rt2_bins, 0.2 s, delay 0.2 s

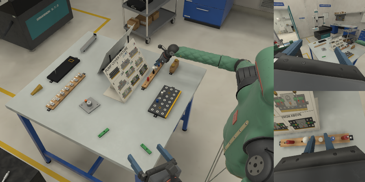R 593 -840 88, 59 -14 -79, -24 -97 -1, 30. L 528 304 693, 65 -76 -7, -74 -61 -30, 110. Base. Camera 468 744 1491, 12 -66 -74, -99 -15 -3

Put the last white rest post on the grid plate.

0 128 128 128 128 128 128 185 128 128 128 128 128 128 0 128 128 128
